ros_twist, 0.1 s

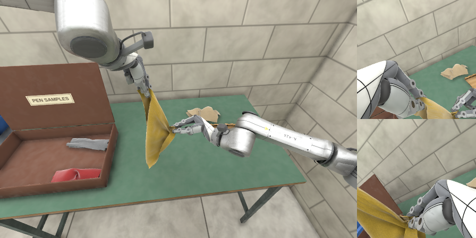R 542 -50 1064, 8 95 -31, 100 -9 0, 0, tips 18 45 135, 28 58 137, 9 55 137, -11 47 60. L 537 38 1247, 0 -23 -97, -100 0 0, 0, tips 18 -44 134, 28 -53 135, 3 -48 134, -11 -47 60. Base. Camera 135 -10 1509, 72 -9 -69, -12 -99 0

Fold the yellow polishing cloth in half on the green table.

right_twist: {linear: {x: 0.000, y: 0.000, z: 0.000}, angular: {x: 0.00, y: 0.00, z: 0.00}}
right_gripper: {position: 0.032}
right_thumb: {thumb_x: -0.020, thumb_y: -0.190, thumb_z: 0.010}
right_index: {index_x: -0.002, index_y: 0.182, index_z: -0.009}
right_middle: {middle_x: 0.005, middle_y: 0.163, middle_z: 0.000}
right_ring: {ring_x: 0.000, ring_y: -0.012, ring_z: 0.052}
left_twist: {linear: {x: 0.000, y: 0.000, z: 0.000}, angular: {x: 0.00, y: 0.00, z: 0.00}}
left_gripper: {position: 0.000}
left_thumb: {thumb_x: 0.000, thumb_y: 0.000, thumb_z: 0.000}
left_index: {index_x: 0.000, index_y: 0.000, index_z: 0.000}
left_middle: {middle_x: 0.000, middle_y: 0.000, middle_z: 0.000}
left_ring: {ring_x: 0.000, ring_y: 0.000, ring_z: 0.000}
cmd_vel: {linear: {x: 0.000, y: 0.000}, angular: {z: 0.00}}
